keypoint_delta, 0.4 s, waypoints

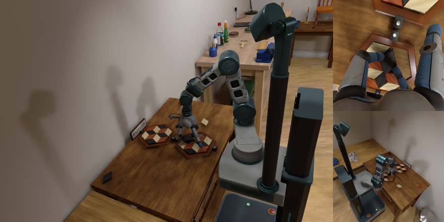R -15 916 1101, -7 100 -4, 85 8 52, 39, tips 0 -29 158, 118 0 143, 0 29 158, -118 0 143. Base. Camera 968, -9 54 84, 99 16 0

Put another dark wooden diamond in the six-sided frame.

R498509501513501507489498492t500504499i500500500m500493498r500500500 B500500500
